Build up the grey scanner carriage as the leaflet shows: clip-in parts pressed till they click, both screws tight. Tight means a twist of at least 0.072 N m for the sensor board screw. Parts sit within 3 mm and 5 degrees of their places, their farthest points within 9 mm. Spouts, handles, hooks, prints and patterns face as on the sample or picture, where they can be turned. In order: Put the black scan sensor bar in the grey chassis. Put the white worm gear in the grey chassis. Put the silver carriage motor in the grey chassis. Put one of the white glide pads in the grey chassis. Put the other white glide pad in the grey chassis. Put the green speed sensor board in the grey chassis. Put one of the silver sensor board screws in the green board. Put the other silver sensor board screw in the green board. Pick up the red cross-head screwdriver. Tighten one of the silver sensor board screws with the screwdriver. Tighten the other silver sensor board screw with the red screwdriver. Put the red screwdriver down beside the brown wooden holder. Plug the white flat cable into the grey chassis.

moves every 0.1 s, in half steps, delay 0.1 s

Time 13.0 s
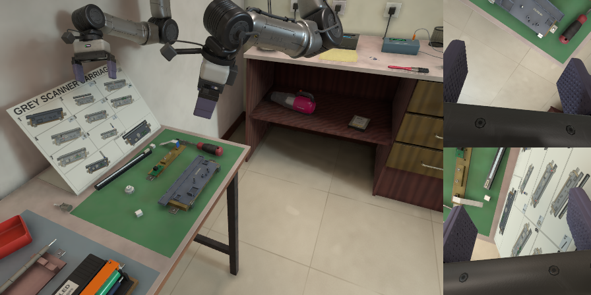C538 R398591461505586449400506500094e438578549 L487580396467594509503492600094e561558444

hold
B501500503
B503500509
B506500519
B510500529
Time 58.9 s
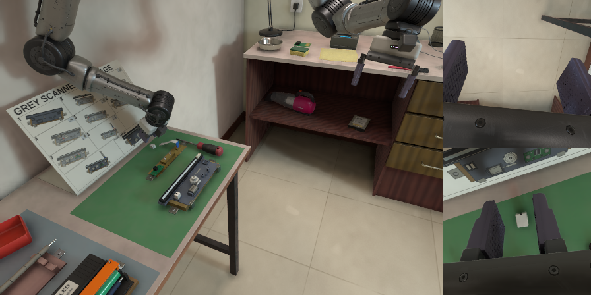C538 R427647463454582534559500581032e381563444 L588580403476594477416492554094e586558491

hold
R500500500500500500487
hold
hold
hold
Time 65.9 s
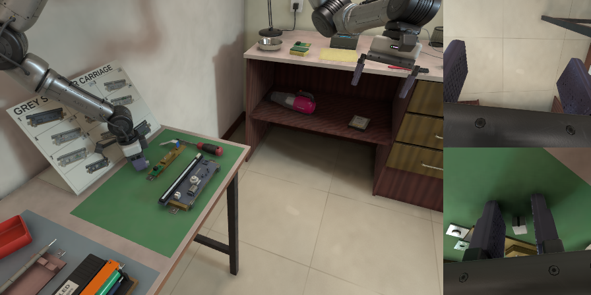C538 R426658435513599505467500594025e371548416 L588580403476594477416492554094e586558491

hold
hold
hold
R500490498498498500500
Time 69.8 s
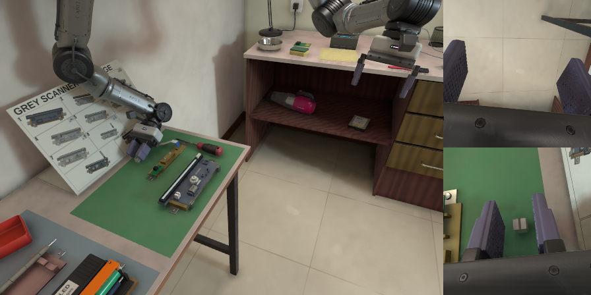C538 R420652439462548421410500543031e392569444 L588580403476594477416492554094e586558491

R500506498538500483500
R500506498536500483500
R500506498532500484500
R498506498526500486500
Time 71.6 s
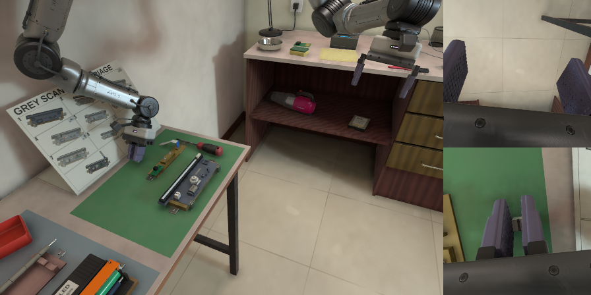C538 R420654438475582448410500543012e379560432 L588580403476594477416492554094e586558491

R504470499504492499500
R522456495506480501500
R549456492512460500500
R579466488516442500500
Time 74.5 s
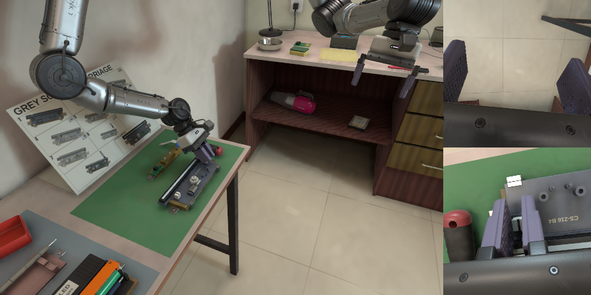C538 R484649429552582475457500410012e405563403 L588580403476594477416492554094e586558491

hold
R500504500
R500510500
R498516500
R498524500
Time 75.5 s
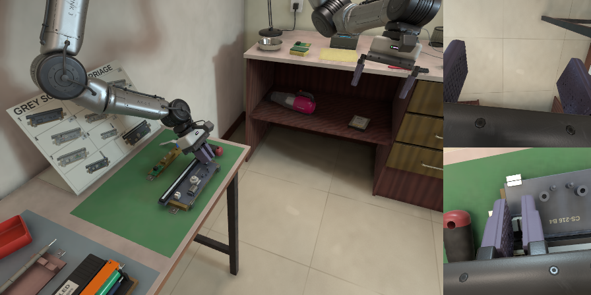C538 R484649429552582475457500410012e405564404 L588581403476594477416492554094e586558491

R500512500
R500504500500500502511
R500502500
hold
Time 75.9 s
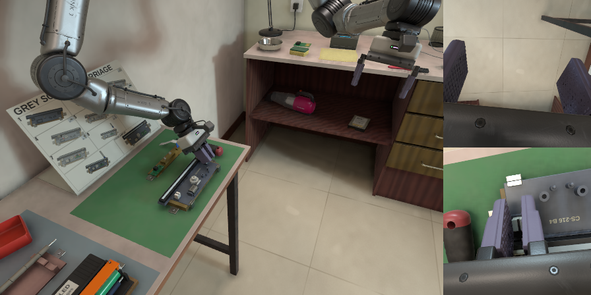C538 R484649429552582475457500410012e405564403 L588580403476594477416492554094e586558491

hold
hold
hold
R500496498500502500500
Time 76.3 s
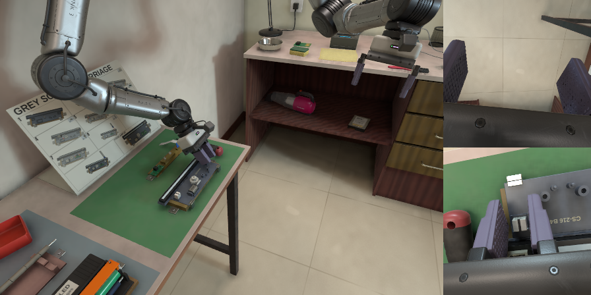C538 R484650429552582475457500410023e405564403 L588580403476594477416492554094e586558491

R498480498502506502500
R490464497504516503500e488488487
R467462492509538507500
R442472487511558511520
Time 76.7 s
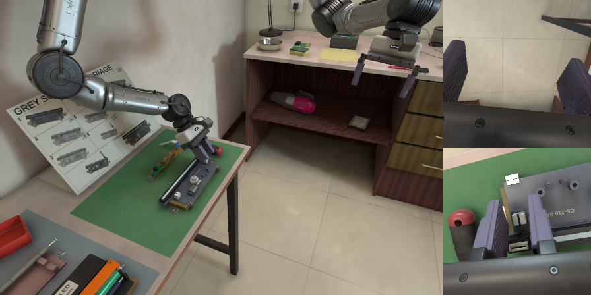C538 R482644428548583473449501414023e404562402 L588580403476594477416492554094e586558491

R424484488512572513500
R418492487509578511500
R416498487503582508500
R413500485499582506500
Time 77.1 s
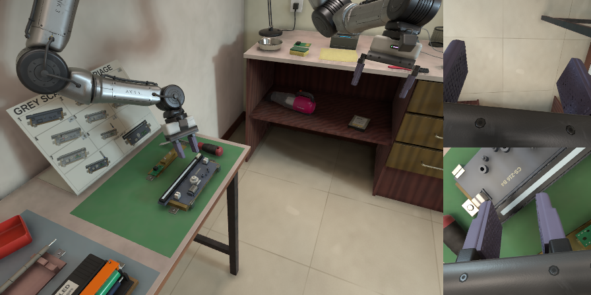C538 R467641426523589461412502452042e394561408 L588580403476594477416492554094e586558491

R416504487495580505500
R418506487488578504500
R424510490484574502500
R432514491484564502500
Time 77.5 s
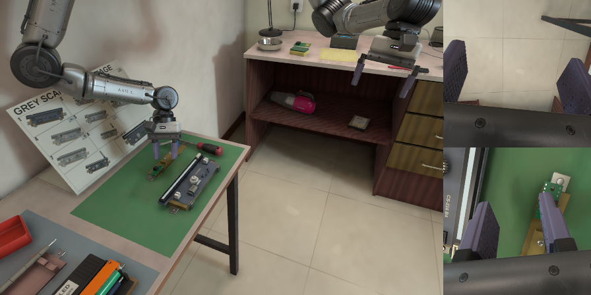C538 R449642423494587451400498508043e386561417 L588580403476594477416492554094e586558491

R451516492486550500500
R467516494488536500500
R486510498492518501500
R496504501498506500500
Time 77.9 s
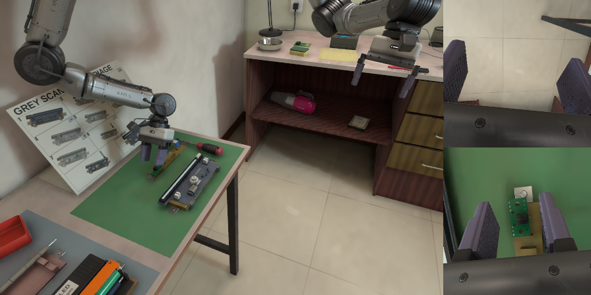C538 R439645422477582448409500541043e385562425 L588580403476594477416492554094e586558491

hold
hold
R500520500
R500538500e520512501
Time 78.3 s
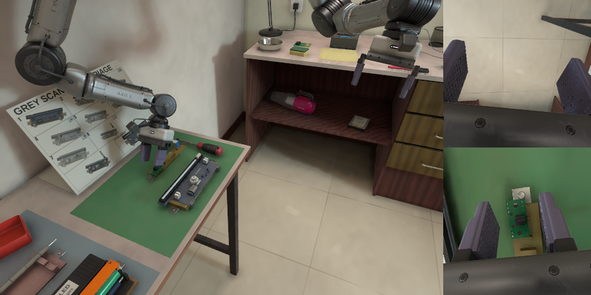C538 R439646422476582448409500542043e385562425 L588580403476594477416492554094e586558491

R500542500
R500536500
R500522500500500500500
hold
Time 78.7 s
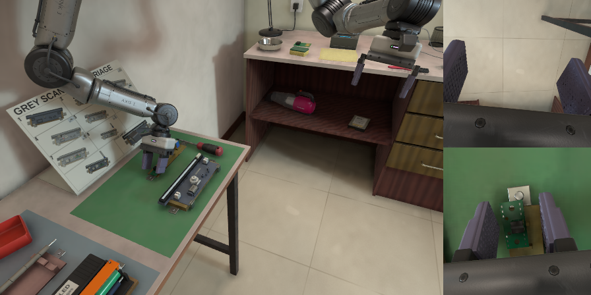C538 R439654422476582448409500542043e389565426 L588580403476594477416492554094e586558491

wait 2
R500500500500500500460
R500500500500500500460
R500500500500500500460
hold
R500500500500500500460
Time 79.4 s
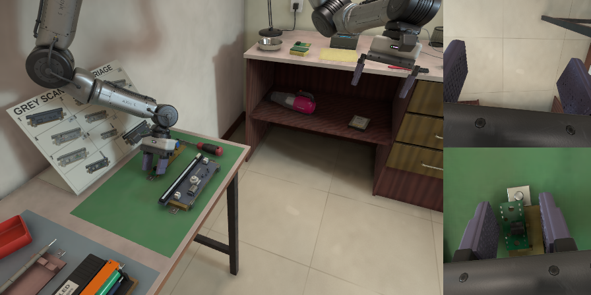C538 R439654422476582448409500542040e389565426 L588580403476594477416492554094e586558491

hold
hold
hold
R502488500
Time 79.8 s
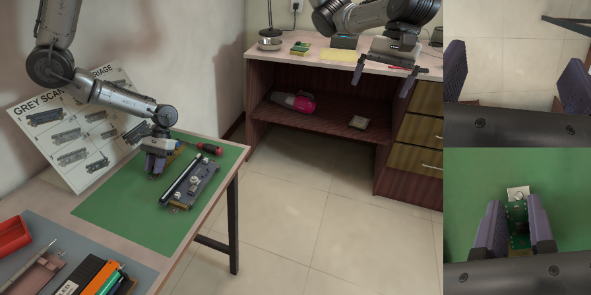C538 R439654422476582448409500542023e389565426 L588580403476594477416492554094e586558491

R504466499
R522454497
R551454489
R581462485500502500500
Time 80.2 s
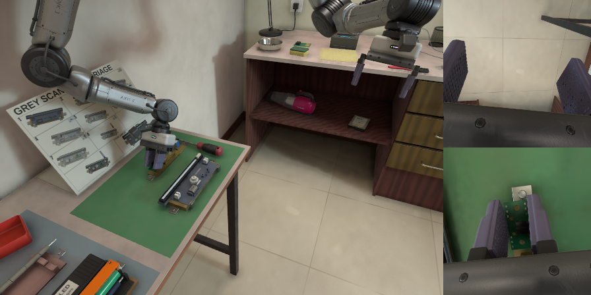C538 R440648422476582448409500541023e387564425 L588580403476594477416492554094e586558491

R595474484
R601486483
R603496483500502500500
R599502483
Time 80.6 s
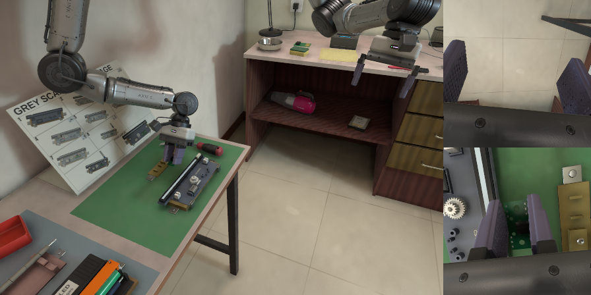C538 R459643418476582448409500542023e399569425 L588580403476594477416492554094e586558491

R589510484
R567516487
R543524492
R520522497
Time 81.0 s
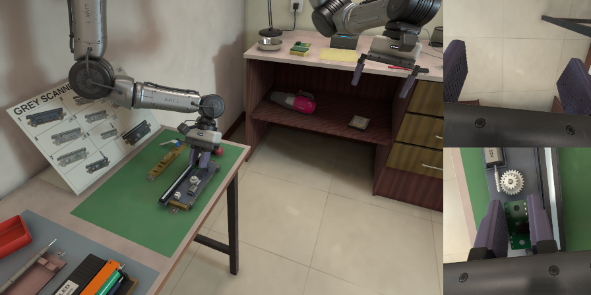C538 R477644415475582448410500543023e415574425 L588580403476594477416492554094e586558491

R506512499
hold
hold
hold
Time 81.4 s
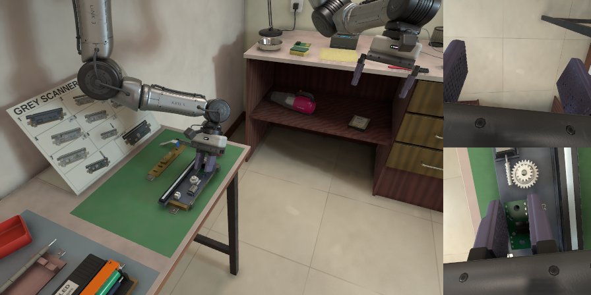C538 R480647414475582448410500543023e418575426 L588580403476594477416492554094e586558491

R500504500
R500508500
R502508500
R502506500
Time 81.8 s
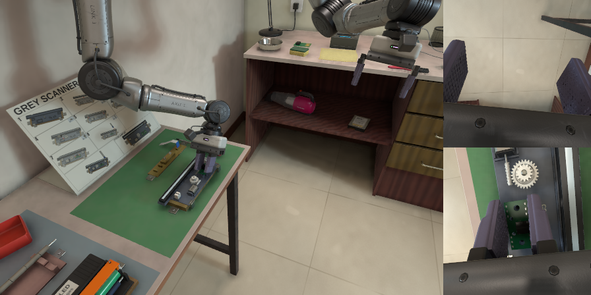C538 R480648414475582448410500543023e419575426 L588580403476594477416492554094e586558491

R500506500
R500508502
hold
hold
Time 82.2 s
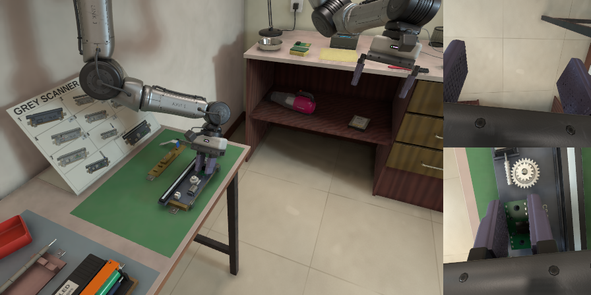C538 R480649414475582448410500543023e419575426 L588580403476594477416492554094e586558491

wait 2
R500500500
R500502500500502500511
hold
R500500500500500500500
hold
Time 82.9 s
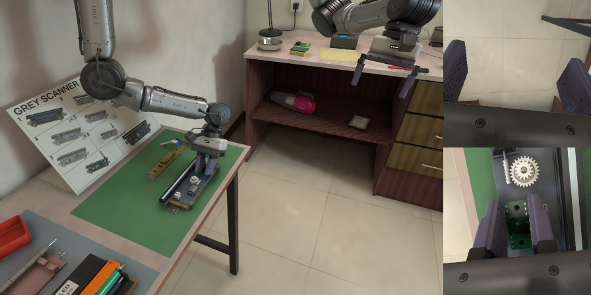C538 R480650414475582449410500544028e420575426 L588580403476594477416492554094e586558491

R500496500
R498478502
R493460505500500500494
R468456516
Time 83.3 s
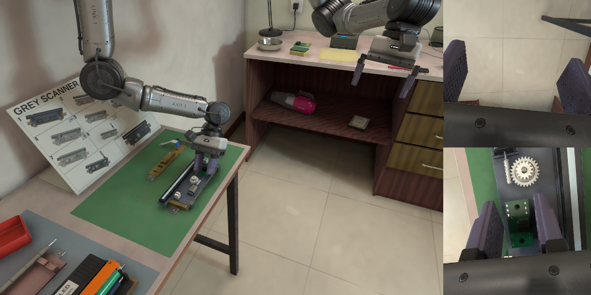C538 R480648414475582448410500543034e419575426 L588580403476594477416492554094e586558491

R443462530
R423472542
R416484549
R412494550e431480511
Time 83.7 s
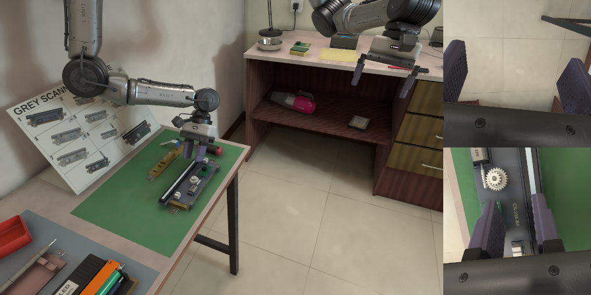C538 R470640420475582449410500543028e407573427 L588580403476594477416492554094e586558491

R412502550e437478510
R419506545
R432512539
R449516529
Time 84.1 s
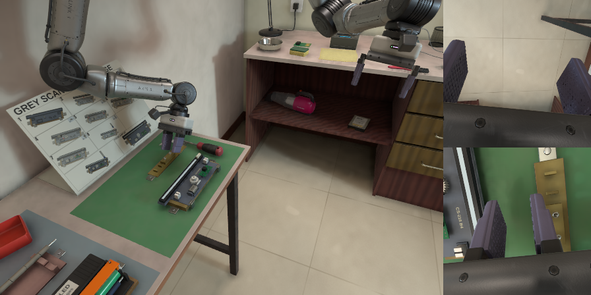C538 R452640431475582448410500543028e393568430 L588580403476594477416492554094e586558491

R466518519
R483514510
hold
hold
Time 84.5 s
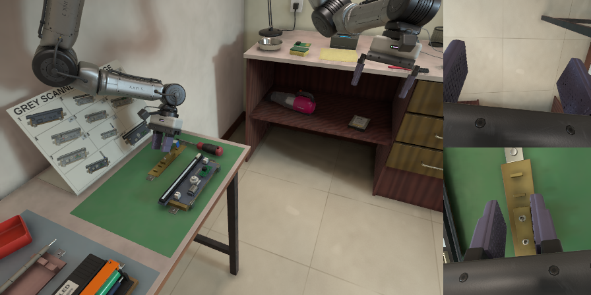C538 R444643435475582448410500543028e389566432 L588580403476594477416492554094e586558491

hold
R502518498
R502536498
R502542498
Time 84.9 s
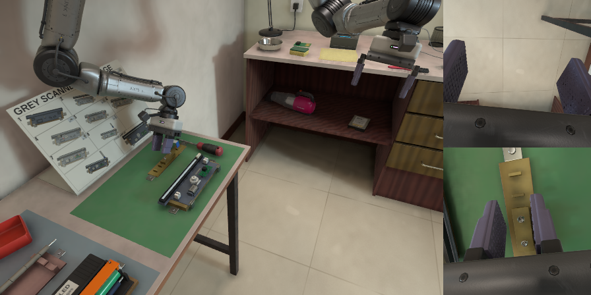C538 R444646435475582448410500543028e390567432 L588580403476594477416492554094e586558491

R500536500
R500520500
R500506500
hold
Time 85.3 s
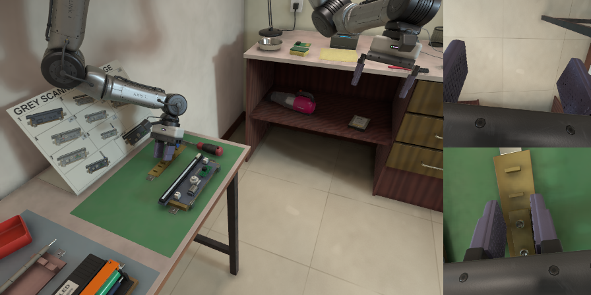C538 R445652435475582448410500543028e393568434 L588580403476594477416492554094e586558491

hold
R500500500500500500472
hold
hold
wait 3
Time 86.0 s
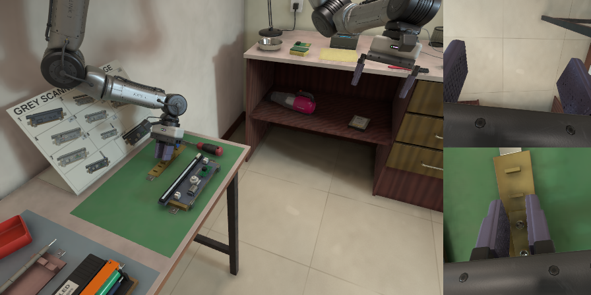C538 R444652435475582448410500543015e393568434 L588580403476594477416492554094e586558491

hold
hold
R502488500
R502466498
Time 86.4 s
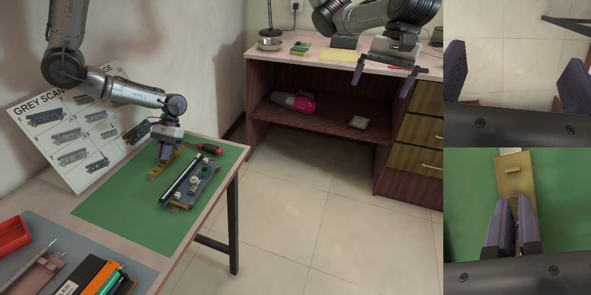C538 R444652435475582448410500543008e393568434 L588580403476594477416492554094e586558491

R517452488
R543450470
R566460453
R580472445
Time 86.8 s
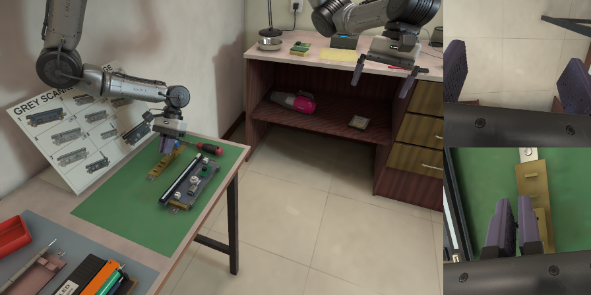C538 R450642431475582449410500543008e392567431 L588580403476594477416492554094e586558491

R583484441
R585492439
R583500441
R574508448
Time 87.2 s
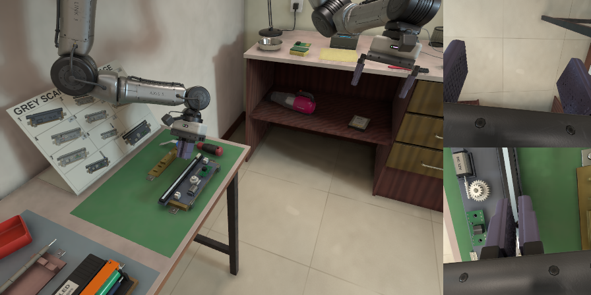C538 R467639418475582448410500544008e403571426 L588580403476594477416492554094e586558491

R557516460
R535522473
R517522488
R506512497
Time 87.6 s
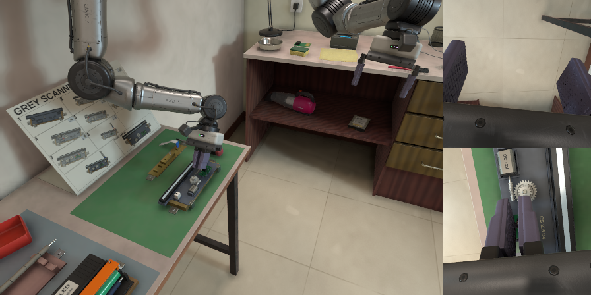C538 R478643410475582448410500544008e414573423 L588580403476594477416492554094e586558491

hold
hold
hold
R498506500
R498512500
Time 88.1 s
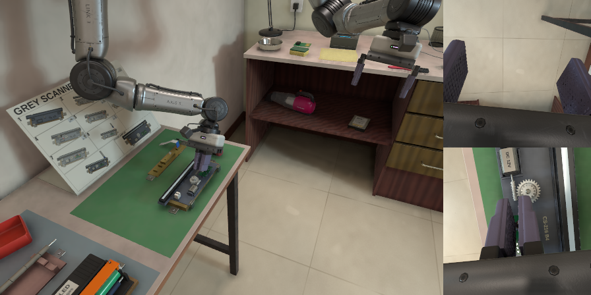C538 R478644410475582448410500543008e415574423 L588580403476594477416492554094e586558491

R498514500
R500510500
R500508500
R500506500
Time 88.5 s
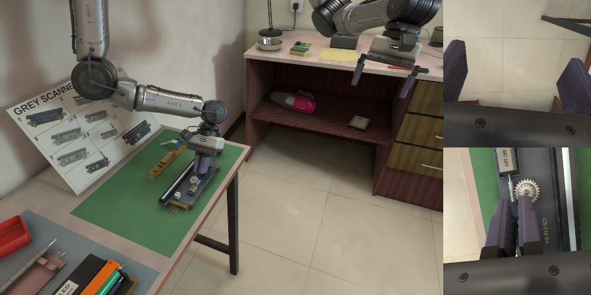C538 R478646410475582448410500543008e416574424 L588580403476594477416492554094e586558491

R500504500
hold
hold
R500502500
R500504500500500500511
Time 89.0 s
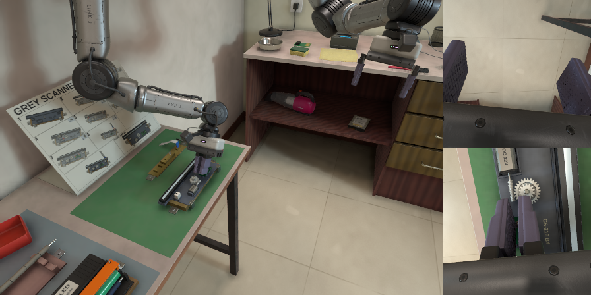C538 R478647410475582448410500543008e416574424 L588580403476594477416492554094e586558491

hold
hold
R500500500
hold
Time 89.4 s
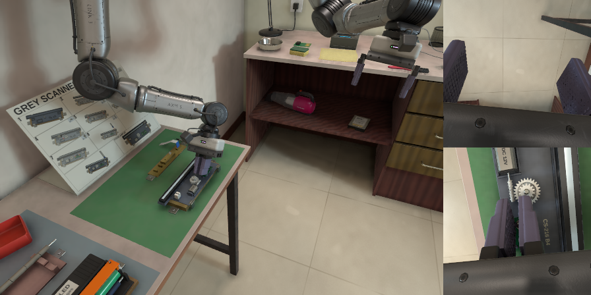C538 R478647410475582448410500543012e417574424 L588580403476594477416492554094e586558491

hold
R500496500
R496478503
R491462509500500500509e480494488
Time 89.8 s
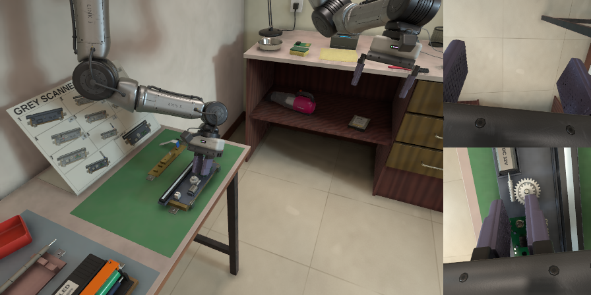C538 R478647410475582448410500543019e416574424 L588580403476594477416492554094e586558491

R470460530
R450468551
R434482567
R429492574
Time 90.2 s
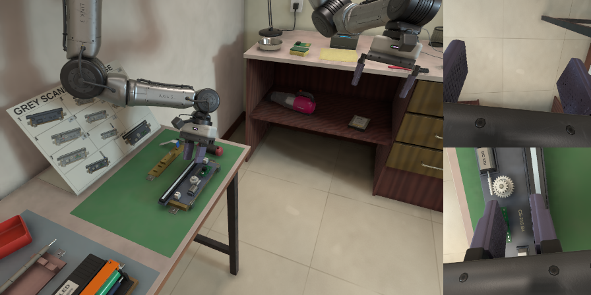C538 R471639418475582449410500543028e409573424 L588580403476594477416492554094e586558491

R427500574
R427504574
R434510569
R443514560
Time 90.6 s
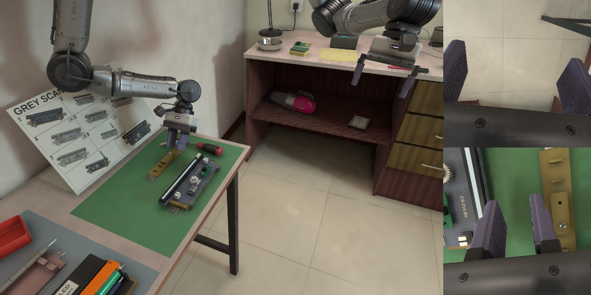C538 R456639434475582448410500543028e397570431 L588580403476594477416492554094e586558491

R457518544
R472520530
R488514514
hold
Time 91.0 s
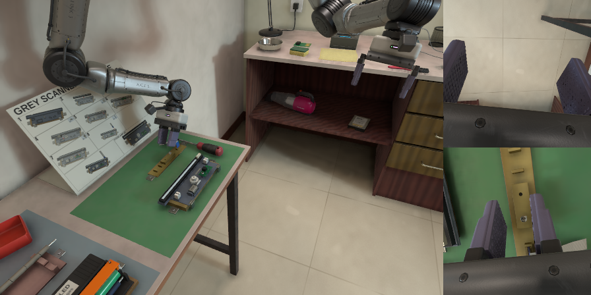C538 R448643442475582448410500543028e392569436 L588580403476594477416492554094e586558491

R500500500
hold
R500502500
R500518498
R502536498
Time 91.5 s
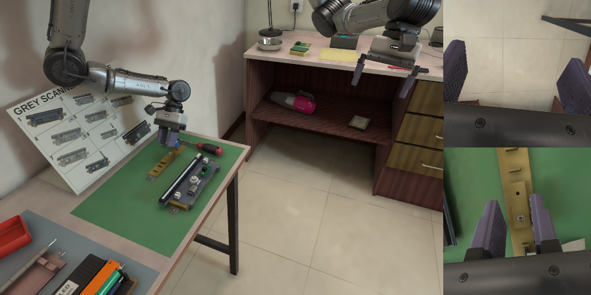C538 R448644443475582448410500543028e392569437 L588580403476594477416492554094e586558491

R502542498
R500536500
R498520500
R500508500500500500500
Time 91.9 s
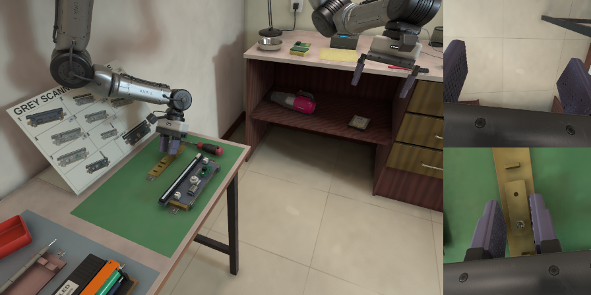C538 R448651442475582448410500544028e395570438 L588580403476594477416492554094e586558491

hold
R500500500
R500498500500500500472
hold
R498500500
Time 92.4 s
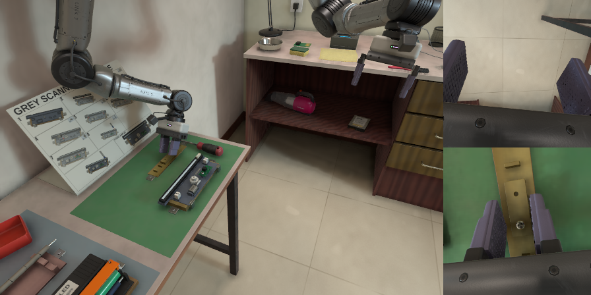C538 R448652442475582448410500544028e396570438 L588580403476594477416492554094e586558491

hold
hold
hold
R500496500
